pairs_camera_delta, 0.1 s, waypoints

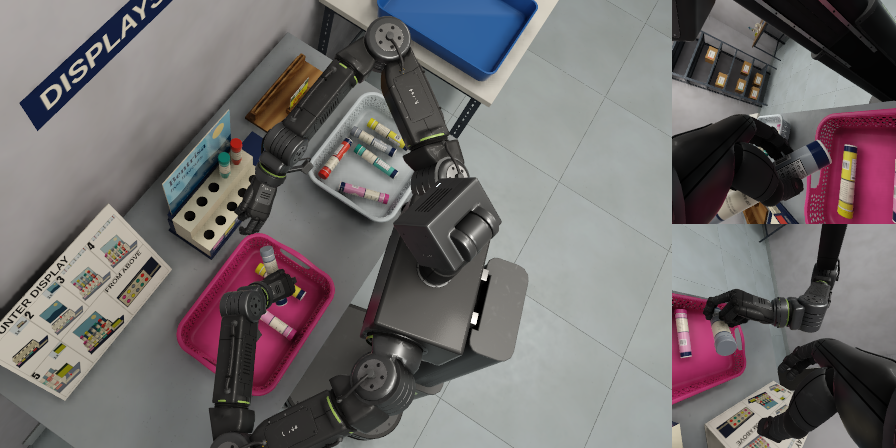R -192 -19 1304, -55 27 79, -7 93 -36, 54, tips 12 6 104, 20 72 105, 5 72 106, -9 34 56, -18 33 50. L -139 152 1422, -22 0 98, -93 32 -21, 22, tips 13 -22 104, 20 -57 105, 5 -57 105, -8 -35 47, -18 -35 43. Base. Camera 1641, 14 -35 -93

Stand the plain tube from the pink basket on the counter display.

R: position x=+35 y=+19 z=-42 rotation rx=-1.5 ry=-11.9 rz=-13.8 thumb thumb_x=+0 thumb_y=+0 thumb_z=+0 index index_x=+0 index_y=+0 index_z=+0 middle middle_x=+0 middle_y=+0 middle_z=+0 ring ring_x=+0 ring_y=+1 ring_z=-1 little little_x=-1 little_y=+0 little_z=-1 | L: position x=-5 y=-16 z=-38 rotation rx=+9.9 ry=-1.6 rz=+14.2 grip=-14 thumb thumb_x=+3 thumb_y=-25 thumb_z=-10 index index_x=-2 index_y=+13 index_z=-4 middle middle_x=-1 middle_y=+13 middle_z=-5 ring ring_x=+0 ring_y=+0 ring_z=+0 little little_x=+0 little_y=+0 little_z=+0
